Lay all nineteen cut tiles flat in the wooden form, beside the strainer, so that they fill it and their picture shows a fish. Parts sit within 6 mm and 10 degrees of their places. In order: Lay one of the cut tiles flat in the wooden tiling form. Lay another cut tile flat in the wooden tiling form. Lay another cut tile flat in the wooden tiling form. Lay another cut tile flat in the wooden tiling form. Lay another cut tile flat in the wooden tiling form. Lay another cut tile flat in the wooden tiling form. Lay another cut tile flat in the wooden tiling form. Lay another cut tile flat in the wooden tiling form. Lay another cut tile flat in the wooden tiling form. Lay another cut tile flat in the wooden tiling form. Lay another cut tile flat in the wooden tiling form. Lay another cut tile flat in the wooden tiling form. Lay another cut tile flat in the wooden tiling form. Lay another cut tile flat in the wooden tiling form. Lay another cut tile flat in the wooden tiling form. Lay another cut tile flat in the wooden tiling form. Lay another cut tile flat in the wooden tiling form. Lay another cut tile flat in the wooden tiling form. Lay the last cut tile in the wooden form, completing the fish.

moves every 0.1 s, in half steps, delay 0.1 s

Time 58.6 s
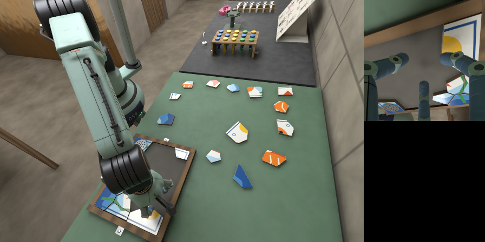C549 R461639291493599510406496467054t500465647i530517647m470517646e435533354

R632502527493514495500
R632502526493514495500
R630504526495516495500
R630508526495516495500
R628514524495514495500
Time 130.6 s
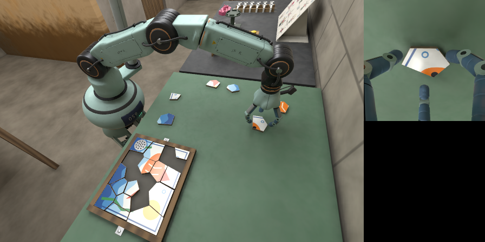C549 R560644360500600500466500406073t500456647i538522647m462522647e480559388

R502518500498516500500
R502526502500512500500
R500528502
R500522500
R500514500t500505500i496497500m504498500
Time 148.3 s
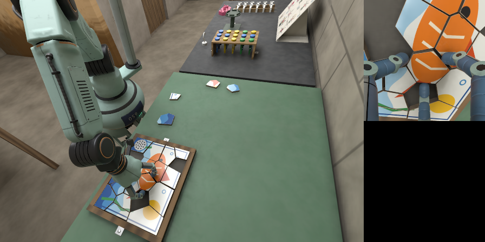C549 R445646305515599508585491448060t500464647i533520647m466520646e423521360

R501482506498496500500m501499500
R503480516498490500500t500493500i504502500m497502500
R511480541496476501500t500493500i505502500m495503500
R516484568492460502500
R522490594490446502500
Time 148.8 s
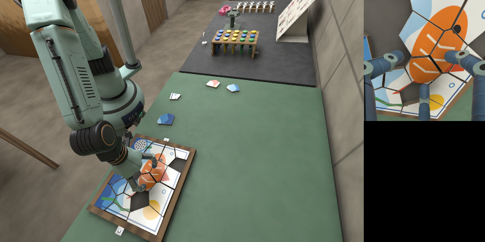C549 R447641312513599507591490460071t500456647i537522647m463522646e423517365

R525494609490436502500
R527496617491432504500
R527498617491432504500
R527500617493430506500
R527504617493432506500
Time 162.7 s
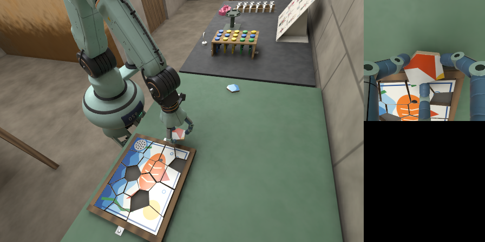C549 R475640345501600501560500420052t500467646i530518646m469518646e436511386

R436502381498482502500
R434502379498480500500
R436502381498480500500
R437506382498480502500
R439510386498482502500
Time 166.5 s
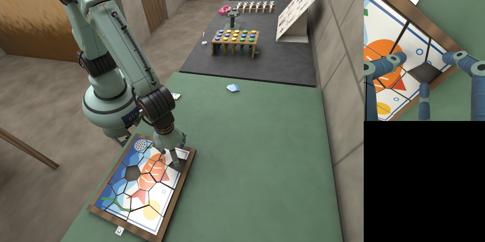C549 R475640330499600500598500478061t500461647i533520647m466519646e436516376

R584502607502468500500
R583502603502468498500
R583500605502466498500
R581500606502466500500
R581500606502468500500
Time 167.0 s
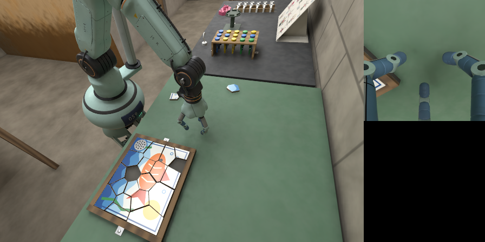C549 R497640359500600499600500510061t500461647i533520647m466519646e444515388

R585502605502468500500
R583502603502468500500
R583502605502468500500
R583502605502468498500
R583504603502466498500
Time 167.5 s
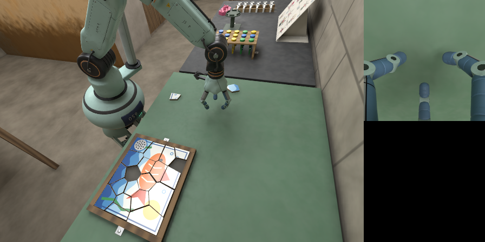C549 R520641387499600499592501539061t500461647i533520647m466519646e456519398

R581508604502466500500
R581512604500468500500
R572516591500472498500
R561516577502476498500
R539512549502484498500
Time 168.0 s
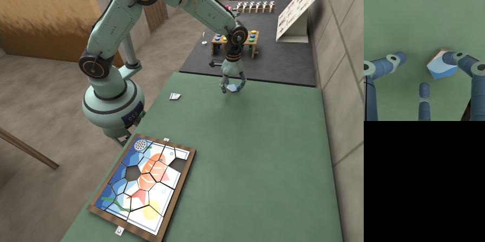C549 R542644414499600499576502565061t500461647i533520647m466519646e469530411

R519510525
R508504509502498498500
R502502502
hold
hold
R500506498
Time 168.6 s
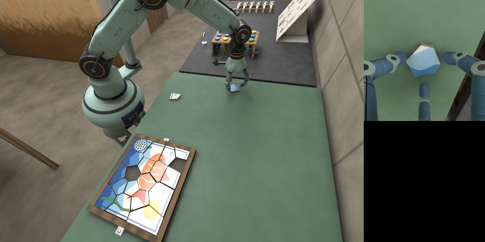C549 R546645420500600500573500569061t500461647i533520647m466519646e473535414

R499512496
R500520498
R500522500
R500518500
R500512500t500505500i496497500m504498500
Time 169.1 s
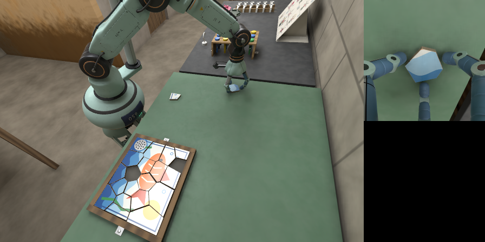C549 R546650419500600500573500569061t500461647i533520647m466519646e474537414

hold
Rt500505500m504498500
Rt500505500i496497500m504498500
Rt500505500i496497500m504498500
Rt500501500i496497500m499500500
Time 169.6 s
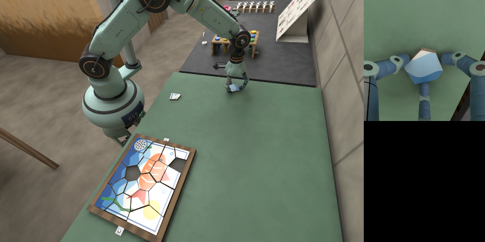C549 R546650419500600500573500569053t500467647i531518647m470518647e475537414

Rt500499500i496497500m499500500
Rt500503499i498499499m502498499
Rt500507498i494497498m508495498
Rt500510497i490495497m512493496
R500502500t500511497i489494497m512492496
R498492500
R495478497500504500500
R485468485500514500500
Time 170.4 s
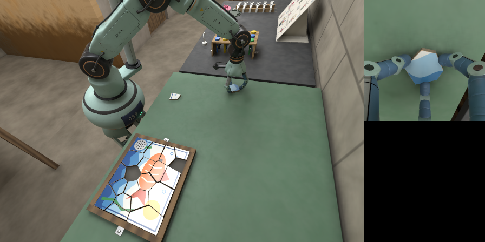C549 R546650419500600500573500569048t500469646i528516646m472517646e475537414

R467466468500526500500
R441470443500546500500
R418472421500566502500
R405480409500576502500
R401490406500578500500
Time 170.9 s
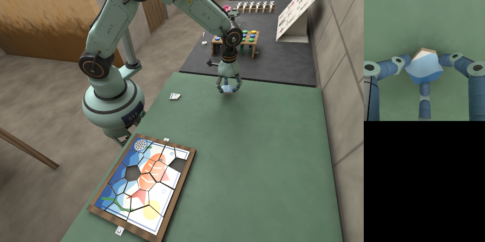C549 R533641407500600500592500539048t500469646i528516646m472517646e464525408

R398496405500582500500
R398498405500582502500
R401498406500580502500
R400498404500580502500
R398500405498580502500
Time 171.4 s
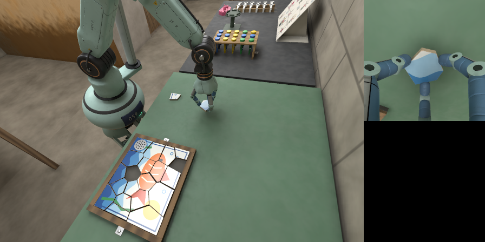C549 R506640382501600500594500465048t500469646i528516646m472517646e448514397

R398500405498580502500
R400500404498580502500
R400500404498580502500
R398498405498582502500
R398500405500582502500
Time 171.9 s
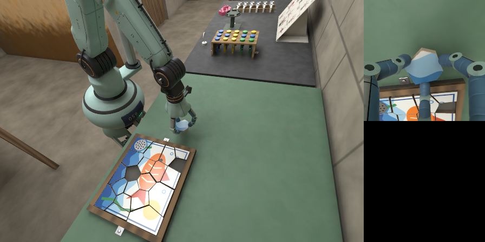C549 R478640356500600500543500410048t500469646i528516646m472517646e435509389

R400500402498580500500
R398502403498580502500
R398504403498580502500
R403508406498578502500
R411510414498570502500
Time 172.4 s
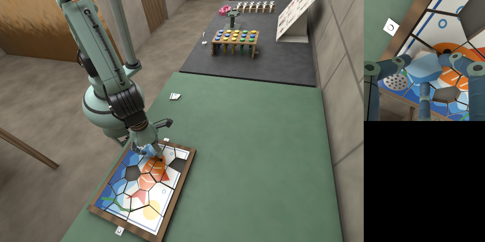C549 R450640330500600501467501406048t500469646i527516646m472517646e426510379

R424512428498560502500
R451508451498540500500
R476506474498520500500
R492504489
hold
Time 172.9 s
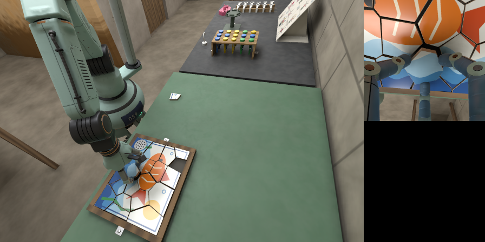C549 R433643314500600500428501431048t500469646i527516646m472517646e421514369

hold
hold
R504502501t500508498i491494497m509492497
R508504500500502500500i492494497
R506504501
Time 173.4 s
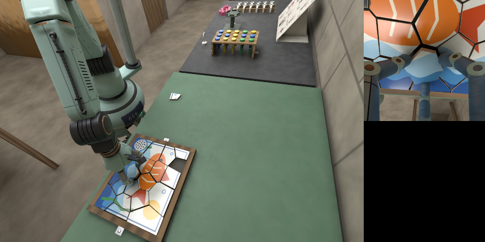C549 R433643314500600500427500431048t500469647i527516646m471517646e422514369

R502504500t500508498i493495498m508493498
hold
Ri493496498
hold
Ri494496498
Rt500506498i495497498m507495498
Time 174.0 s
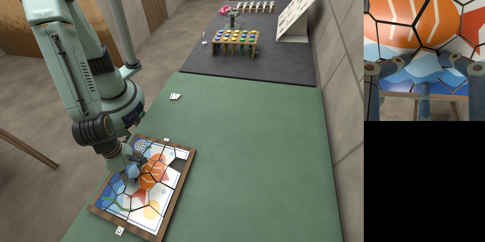C549 R433644314500600500427500432049t500468647i527516646m471517647e422514368

R500502500t500502499i498499499m502498499
Rt500499500i501500500m499501500
R500502500t500497500i503501500m497502500
R500500500t500496500i503502500m497502500
R500496500t500497500
R503490504t500498500m499500500
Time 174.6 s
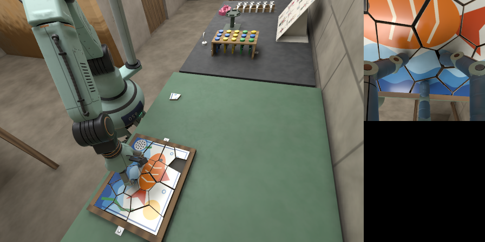C549 R433644314500600500427500432056t500465647i530517646m468519647e422514368

R515488515m500499500
R531486530t500501500m501499500
R554488552t500505499i495497499m506497499
R573490575t500501500i500500501m501500500
R580492590i500500501m501500500
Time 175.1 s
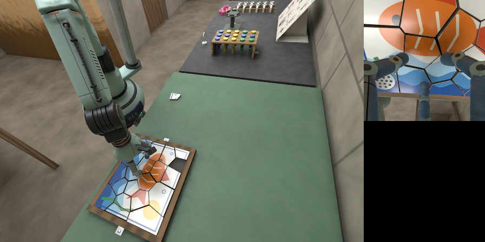C549 R442641323500600500427500432052t500466646i529517646m470517646e424512374

R576496599
R571500606
R566500609
R559500614
R551500618
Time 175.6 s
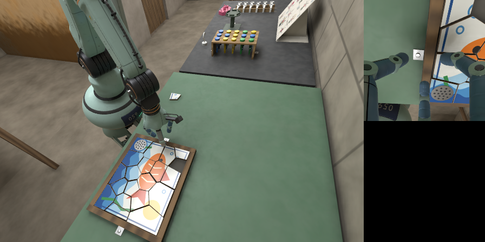C549 R462640350499600499427499432054t500465647i530518647m470518647e429507387

R540500622
R532500622
R524502626
R516504627
R508508627504500499500
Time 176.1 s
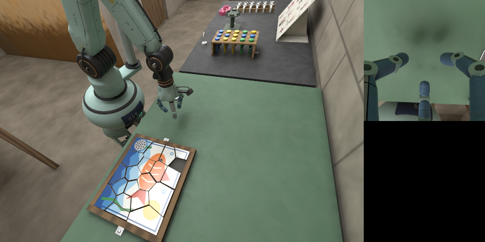C549 R471640384499600498427498432054t500465647i530518647m470518647e429504400

R500512627
R495514613
R491516596
R493514563
R495510534
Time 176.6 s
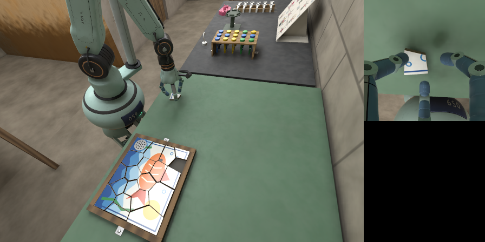C549 R471644413500600499427499432054t500465647i530518647m470518647e432503408

R499506513
hold
hold
hold
R498506500
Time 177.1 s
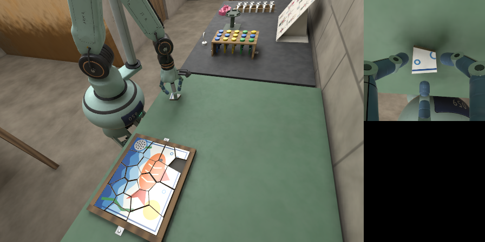C549 R470645416500600500427500432054t500465647i530518647m470518647e433504409

R498514500
R498520500
R498524500
R500520500
R500512500t500505500i495497500m504497500
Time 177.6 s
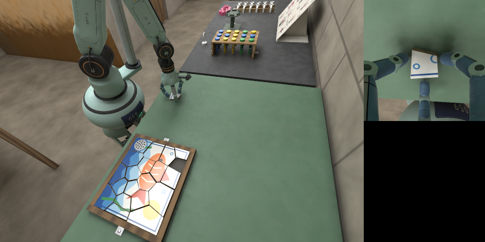C549 R470649416499600500427500432054t500465647i530518647m470518647e438506409

R500504500
R498504500502498500500t500505500m504497500
Rt500505500i495497500m504498500
Rt500505500i495497500m504498500
Rt500503500m504498500
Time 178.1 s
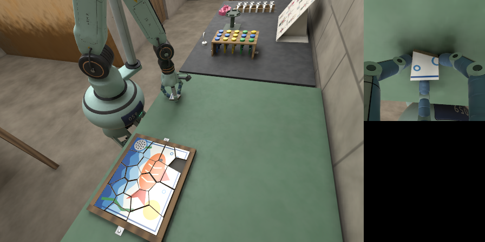C549 R470650416500600500427500431045t500471647i528517647m474515647e439506409

Rt500502499i497498499m502498499
Rt500505497i492495497m506496497
Rt500509497i488493496m510494496
Rt500510497i487493496m511493496
R500500502t500509497i488493496
R500490500
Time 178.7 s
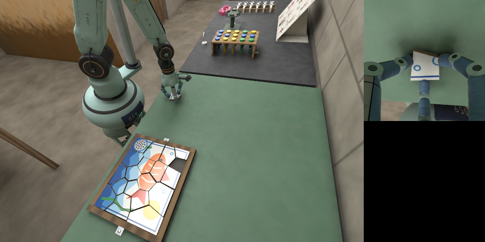C549 R470650416500600500427500431041t500473646i527516646m476514646e439506409

R501478496500498500500
R503468483500486500500
R509466465500468500500
R516468437500444502500
R520474412500424502500
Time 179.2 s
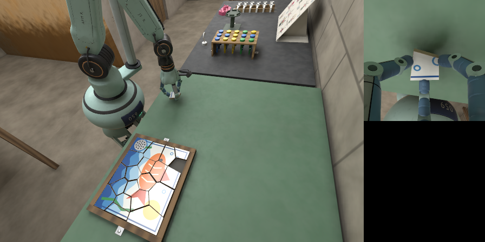C549 R471643410500600501441500419041t500473646i526516646m476514646e432503408

R522484399500412502500
R521490394500406502500
R516496392502404502500
R514500391502404502500
R512500391500404502500i490492496m511494496
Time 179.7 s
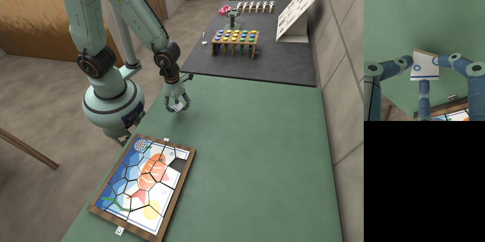C549 R476640382497600503521503402041t500473646i526516646m476514646e432505400

R510500392502404500500
R506502391502404500500
R503502389502402502500
R501502389502402502500
R499504390504404499500
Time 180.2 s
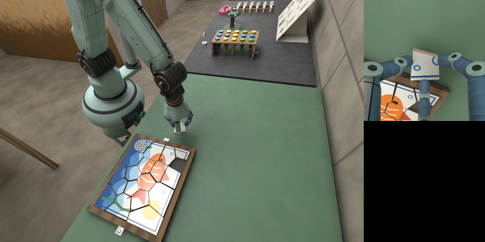C549 R478640353495600504590506457041t500473646i527515646m476514646e437511388

R496506391504404499500
R492508393504406501500
R492510404504414501500
R491512420504428499500
R493510448502452500500
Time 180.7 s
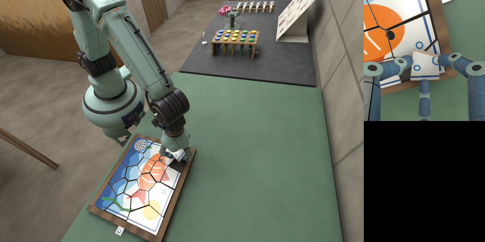C549 R476641325492600505592505539041t500473646i527515646m476514646e441520373

R497508474500474500500
R500504490
hold
R500500500
hold
Rm509494496
R502502498500498500500i490494497m508494497
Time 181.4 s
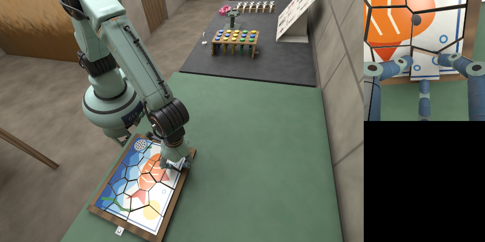C549 R476643319492600504584505555041t500473646i527515646m476514646e441523369

R501504496500494500500t500508498
R500506498t500507498i491494497
R500506500m508495497
Ri492494497m507496497
hold
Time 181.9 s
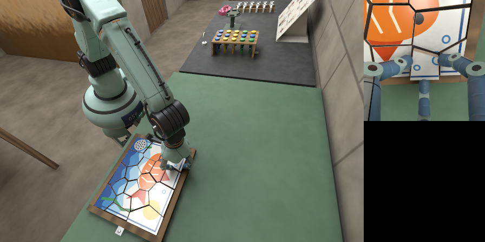C549 R476644319492600504582505557042t500472647i527516646m476513646e442524368

R500500500
hold
Rt500506498i494496498m505497498
R500502500t500502499i498499499m502499499
R500504500t500499500i501501500m499500500
Rt500497500i503501500m497501500
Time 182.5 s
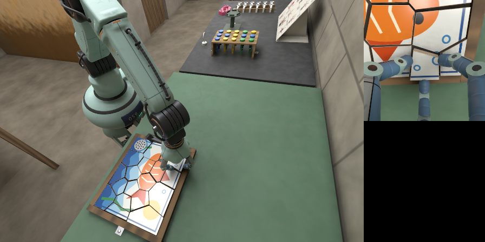C549 R476644319492600504582505557042t500472647i527516646m476514646e442524368

R500496500t500495500i504502500m496502500
R500472500
R503444504t500497500i501500500
R512426516500494500500i499499500m499501500
R521422534502486498500t500494500i503502500m494504500
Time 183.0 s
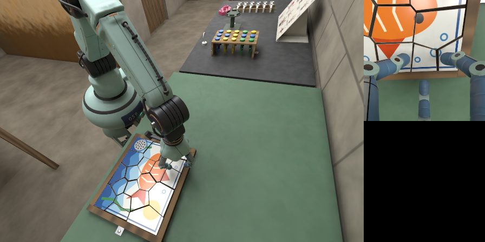C549 R476638319492600503582505557052t500467647i531518647m472516646e440521371

R539426559502476498500t500482500i514508500m484510500
R554436583501468496500t500480500i517510500m482511500
R563456597501462496500m486508500
R566476601501460496500
R568490600501460496500
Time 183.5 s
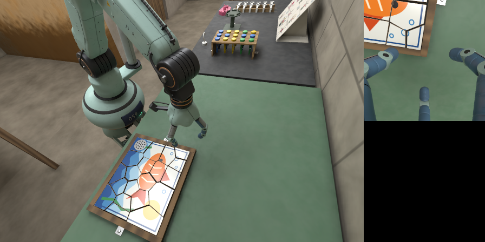C549 R488621337494600502566503575088t500447647i545526647m455526647e437512385

R568498600501460494500
R568500602501458494500
R566500601501460496500
R560500590501464496500
R550502573501470496500
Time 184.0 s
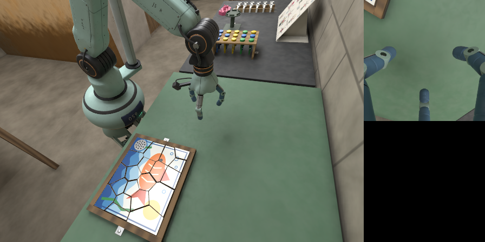C549 R506619364498600500533501595093t500446647i547527647m453527646e441510395

R533502548501480496500
R517500525502490498500
R506500509
hold
hold
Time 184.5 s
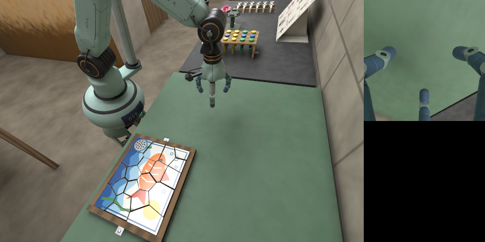C549 R514619376500600500517500599093t500446647i547527647m453527646e444511398

hold
hold
hold
hold
hold
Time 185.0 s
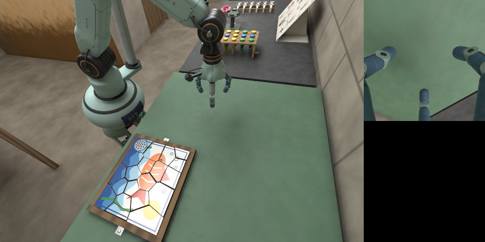C549 R514619376500600500517500599093t500446647i547527647m453527646e444511398

hold
hold
hold
hold
hold
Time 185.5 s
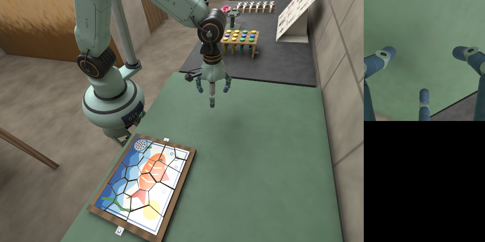C549 R514619376500600500517500599093t500446647i547527647m453527646e444511398

done
